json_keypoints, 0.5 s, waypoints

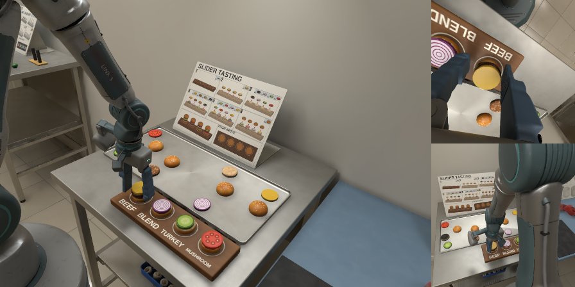R 345 -163 64, 3 10 -99, 36 93 11, 60. Base. Camera -321 -434 648, 85 4 -52, 8 -99 6
{"arm": {"points": [342.1, -175.4, 183.5, 331.3, -200.0, 59.9, 359.6, -126.0, 68.4]}, "base": [0.0, 0.0, 0.000]}

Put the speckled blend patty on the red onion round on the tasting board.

{"arm": {"points": [344.1, -173.5, 193.7, 333.8, -199.3, 70.4, 361.9, -125.2, 78.3]}, "base": [0.2, 0.1, 0.000]}
